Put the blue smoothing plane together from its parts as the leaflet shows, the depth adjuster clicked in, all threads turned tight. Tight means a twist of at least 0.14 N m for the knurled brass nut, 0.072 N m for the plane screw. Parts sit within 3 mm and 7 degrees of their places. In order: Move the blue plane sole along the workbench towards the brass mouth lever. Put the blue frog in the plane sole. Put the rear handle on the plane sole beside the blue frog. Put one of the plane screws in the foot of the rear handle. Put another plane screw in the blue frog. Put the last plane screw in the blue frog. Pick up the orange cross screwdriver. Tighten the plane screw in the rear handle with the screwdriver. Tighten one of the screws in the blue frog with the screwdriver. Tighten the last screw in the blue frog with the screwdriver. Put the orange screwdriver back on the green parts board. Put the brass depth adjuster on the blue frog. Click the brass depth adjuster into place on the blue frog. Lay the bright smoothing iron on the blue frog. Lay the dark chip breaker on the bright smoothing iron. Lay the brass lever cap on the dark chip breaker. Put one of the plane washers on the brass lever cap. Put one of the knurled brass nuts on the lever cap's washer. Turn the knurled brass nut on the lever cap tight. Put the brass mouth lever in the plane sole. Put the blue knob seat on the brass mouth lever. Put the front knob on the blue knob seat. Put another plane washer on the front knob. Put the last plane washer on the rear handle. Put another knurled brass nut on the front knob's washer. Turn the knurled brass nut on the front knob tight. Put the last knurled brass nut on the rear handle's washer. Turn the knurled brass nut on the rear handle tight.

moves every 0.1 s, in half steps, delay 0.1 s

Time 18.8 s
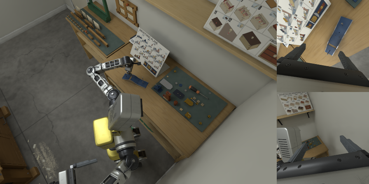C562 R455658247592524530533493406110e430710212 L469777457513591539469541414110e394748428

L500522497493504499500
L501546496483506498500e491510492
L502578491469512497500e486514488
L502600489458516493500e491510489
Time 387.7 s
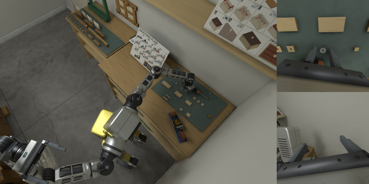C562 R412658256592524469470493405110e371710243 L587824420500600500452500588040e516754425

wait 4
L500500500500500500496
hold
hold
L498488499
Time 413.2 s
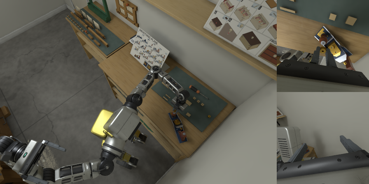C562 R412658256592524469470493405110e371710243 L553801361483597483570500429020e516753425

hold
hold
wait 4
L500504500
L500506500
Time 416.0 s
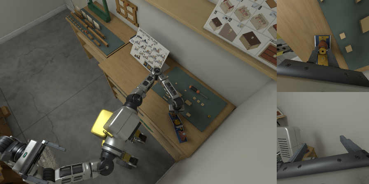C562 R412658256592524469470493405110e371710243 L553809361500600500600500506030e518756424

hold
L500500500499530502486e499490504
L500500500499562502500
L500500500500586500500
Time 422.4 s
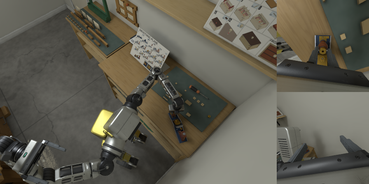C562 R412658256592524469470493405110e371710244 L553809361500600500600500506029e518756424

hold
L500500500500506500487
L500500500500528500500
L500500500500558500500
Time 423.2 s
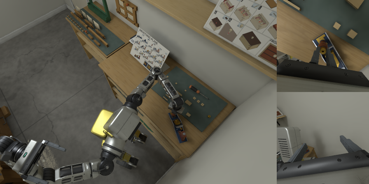C562 R412658256592524469470493405110e371710243 L553809361500600500574500432021e518756424

L500500500500610500500
L500500500500610500500
L500500500500610500500
L500500500502612501500
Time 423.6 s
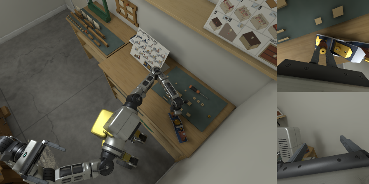C562 R412658256592524469470493405110e371710243 L553809361501600500500500400020e518755424

L500500500502612501500
L500500500499610502500
L500500500499610502500
L500500500500610500500
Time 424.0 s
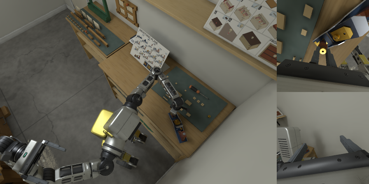C562 R412658256592524469470493405110e371710243 L553809361500600500426500433020e518756424

L500500500500610500500
L500500500500610500500e501494498
L500500500500610500500
L500500500500610500500
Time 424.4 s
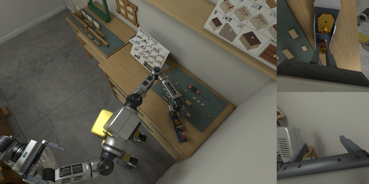C562 R412658256592524469470493405110e371710243 L553809361500600500400500509020e518755424

L500500500499610502500
L500500500499612502500
L500500500500612500500
L500500500500610500500
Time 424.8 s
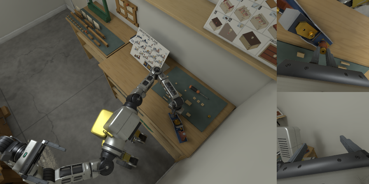C562 R412658256592524469470493405110e371710243 L553809361500600500440500580020e518755424

L500500500500610500500
L500500500500610500500
L500500500500610500500
L500500500500608500500
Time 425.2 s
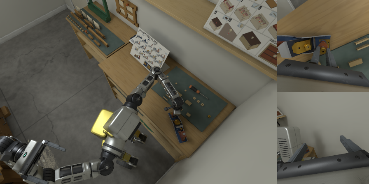C562 R412658256592524469470493405110e371710243 L553809361500600500518500598020e518755424

L500500500500594500500
L500500500500574500500
L500500500500542500500
hold
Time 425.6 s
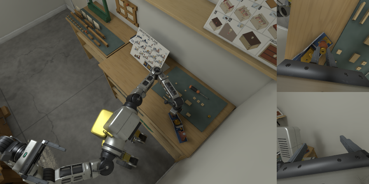C562 R412658256592524469470493405110e371710243 L553809361500600500566500575020e518755424

hold
L500500500500470500510
L500500500500440500509
L500500500500414500500
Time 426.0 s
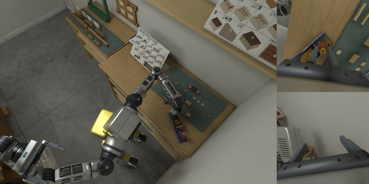C562 R412658256592524469470493405110e371710243 L553809361500600500549500587029e518755424

L500500500500398500500e501496498
L500500500500392500500
L500500500500390500500
L500500500500390500500
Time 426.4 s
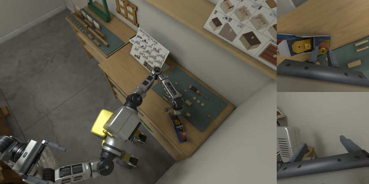C562 R412658256592524469470493405110e371710243 L553809361500600500472500596029e518755424

L500500500500390500500
L500500500500390500500
L500500500500390500500
L500500500500390500500
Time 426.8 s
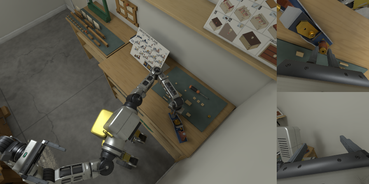C562 R412658256592524469470493405110e371710243 L553809361500600500410500545029e518755424

L500500500500388500500
L500500500501388498500
L500500500501390498500
L500500500500390500500e502492501
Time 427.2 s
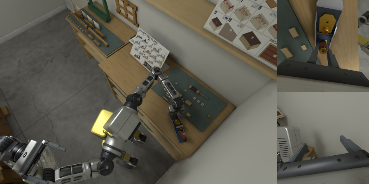C562 R412658256592524469470493405110e371710243 L553809361500600500407500464029e518756424

L500500500500390500500
L500498500500390500500
L498500499500390500500
L500500500500390500500
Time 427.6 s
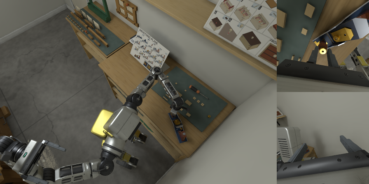C562 R412658256592524469470493405110e371710243 L553809361500600500464500407029e518755424

L500500500500390500500
L500500500500390500500
L500500500501390498500
L500500500501390498500
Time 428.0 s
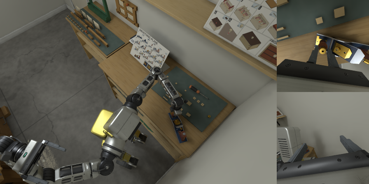C562 R412658256592524469470493405110e371710243 L553809361500600500544500410029e518755424

L500500500500390500500
L500500500500390500500
L500500500500392500500
L500500500500406500500
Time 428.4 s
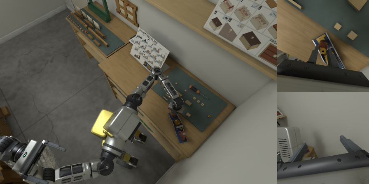C562 R412658256592524469470493405110e371710243 L553809361500600500596500471029e518756424

L500500500500426500500
L500500500500458500500
hold
hold
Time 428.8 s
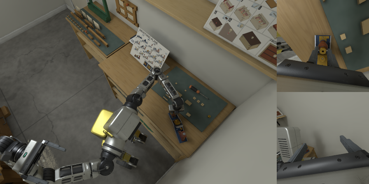C562 R412658256592524469470493405110e371710243 L553809361500600500600500506029e518756424

L500500500500530500487
L500500500500562500500
L500500500500586500500
L500500500500602500500
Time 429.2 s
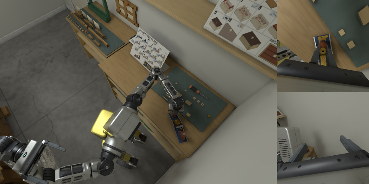C562 R412658256592524469470493405110e371710243 L553809361500600500594500467021e518756424

L500500500500608500500
L500500500500610500494
L500500500500610500500
L500500500500610500500
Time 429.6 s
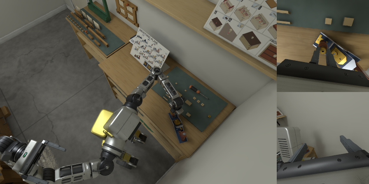C562 R412658256592524469470493405110e371710243 L553809361500600500540500408021e518756424

L500500500502610501500
L500500500502610501500e503494500
L500500500500612500500
L500500500500612500500
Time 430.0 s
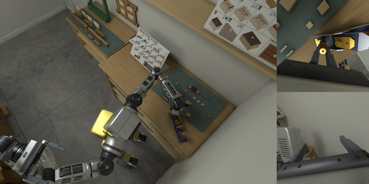C562 R412658256592524469470493405110e371710243 L553809361500600500459500409021e518755424

L500500500499610502500
L501500498499610502500
L501500498500610500500
L500500500500610500500
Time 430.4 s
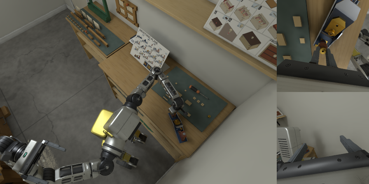C562 R412658256592524469470493405110e371710244 L553809361500600500405500468021e518755424

L500500500500610500500
L500500500500610500500
L500500500499610502500
L500500500499612502500
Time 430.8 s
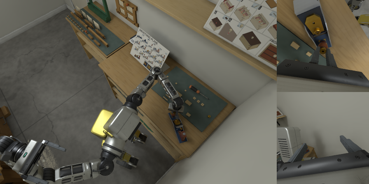C562 R412658256592524469470493405110e371710244 L553809361500600500412500548021e518755424

L500500500500612500500
L500500500500610500500
L500500500500610500500
L500500500500610500500
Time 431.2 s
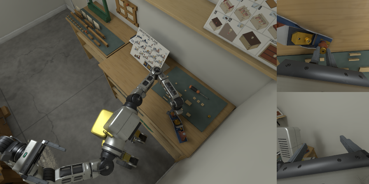C562 R412658256592524469470493405110e371710243 L553809361500600500477500597021e518755424

L500500500500610500500
L500500500500608500500
L500500500500594500500e501496498
L500500500500574500500
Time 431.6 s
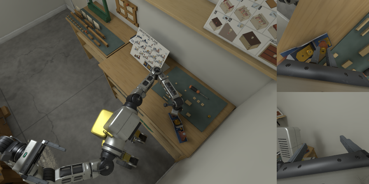C562 R412658256592524469470493405110e371710243 L553809361500600500552500586021e518755424

L500500500500542500500
hold
hold
L500500500500470500510
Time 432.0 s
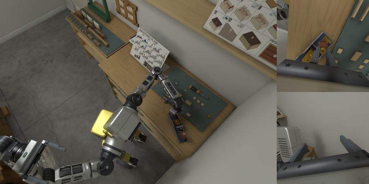C562 R412658256592524469470493405110e371710243 L553809361500600500567500575021e518755424

L500500500500438500508
L500500500500414500500
L500500500500400500500
L500500500500392500500
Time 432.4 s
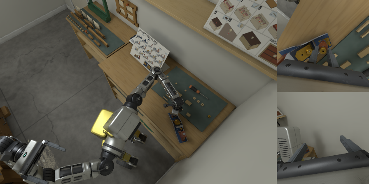C562 R412658256592524469470493405110e371710243 L553809361500600500513500599029e518755424

L500500500500390500500
L500500500500390500500
L500500500500390500500
L500500500500390500500e500492503
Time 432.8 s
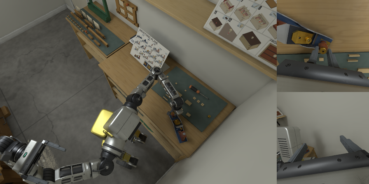C562 R412658256592524469470493405110e371710243 L553809361500600500436500577029e518755424

L500500500500388500500
L500500500500388500500
L498500499500390500500
L500500500500390500500
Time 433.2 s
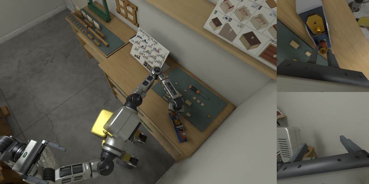C562 R412658256592524469470493405110e371710244 L553809361500600500400500504029e518755424

L500500500500390500500
L500500500500390500500
L500500500501390498500
L500500500501390498500
